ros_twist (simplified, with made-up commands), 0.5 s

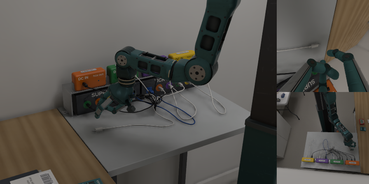R 468 137 895, 50 41 -77, 60 48 64, 32, tips 0 29 106, 19 11 152, -19 11 152. Base. Camera -411 1004 1563, 57 -70 -43, -77 -63 0

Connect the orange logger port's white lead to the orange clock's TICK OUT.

twist: {linear: {x: -0.003, y: -0.013, z: -0.054}, angular: {x: -0.03, y: 0.01, z: 0.57}}
gripper: {position: 0.032}
thumb: {thumb_x: 0.000, thumb_y: 0.000, thumb_z: 0.000}
index: {index_x: 0.000, index_y: 0.000, index_z: 0.000}
middle: {middle_x: 0.000, middle_y: 0.000, middle_z: 0.000}
cmd_vel: {linear: {x: 0.000, y: 0.000}, angular: {z: 0.000}}
